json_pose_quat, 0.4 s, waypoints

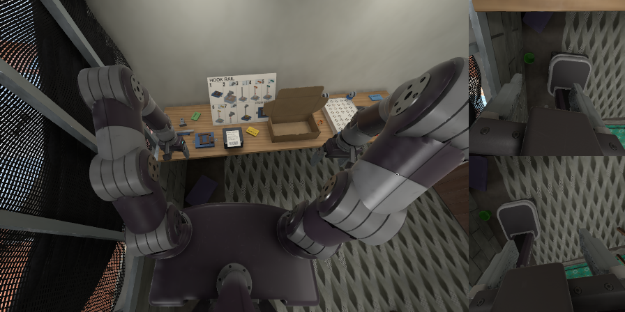R 305 -347 346, 0 0 -100, 0 -100 0, 94. L 410 263 215, -1 -1 -100, -8 -100 1, 73. Base. Head 0 60. Camera 9 0 906, 50 0 -87, 0 -100 0
{"right": {"position": [0.305, -0.347, 0.346], "rotation": [0.001, -1.000, 0.000, 0.001], "gripper": 0.094}, "left": {"position": [0.410, 0.263, 0.215], "rotation": [0.006, 0.999, -0.041, -0.004], "gripper": 0.073}, "base": [0.000, 0.000, 0.000], "head": [0.001, 1.048]}

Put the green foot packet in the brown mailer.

{"right": {"rotation": [0.000, -1.000, 0.000, 0.000]}, "left": {"position": [0.427, 0.329, 0.172], "rotation": [0.001, 0.999, -0.050, -0.002]}}
